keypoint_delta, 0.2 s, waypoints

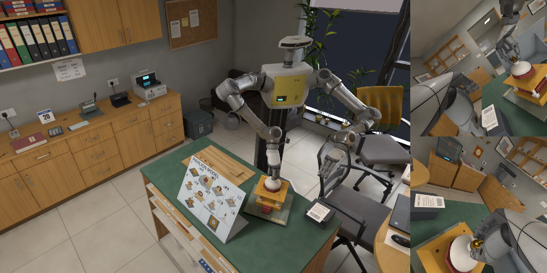R 335 964 1023, -1 100 1, -10 1 -100, 22, tips 15 31 135, 25 70 136, 7 69 136, -11 44 69. L 603 951 1012, -29 91 -30, 62 42 66, 104, tips 9 10 133, 25 -112 135, 6 -113 135, -11 -113 131. Base. Camera 1183, -3 56 83, 100 5 0

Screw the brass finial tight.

R497499500486500493521500506t501502500i500499499m500500500r500499502 L500500500t500500500i500500500m500500500 B500500500
